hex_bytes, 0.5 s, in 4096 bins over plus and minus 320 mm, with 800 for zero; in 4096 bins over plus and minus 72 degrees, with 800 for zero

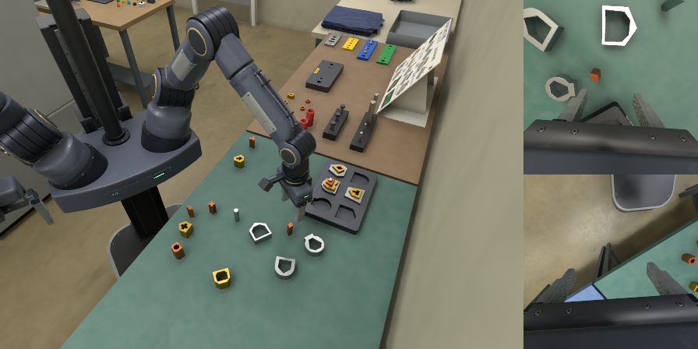R -510 567 379, 0 100 0, 83 0 55, 110. L 81 728 565, 1 100 0, -42 0 91, 70. Base. Camera 807, 0 72 69, 100 1 0

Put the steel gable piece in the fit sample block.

8017FC801800800800000A4082088A7FB8007C25D6800800800
